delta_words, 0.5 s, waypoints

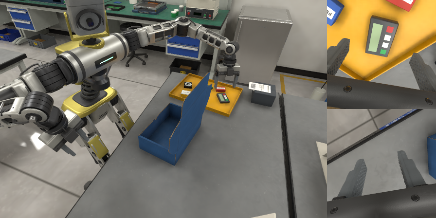R -275 514 436, 16 96 23, 54 -28 80, 50. L 347 614 955, 1 99 -11, 100 0 7, 95. Base. Camera 702, 0 64 77, 100 -1 0

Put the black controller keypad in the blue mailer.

R right 0 L down 66 near 16 tipaway 0 close 23 B500500500
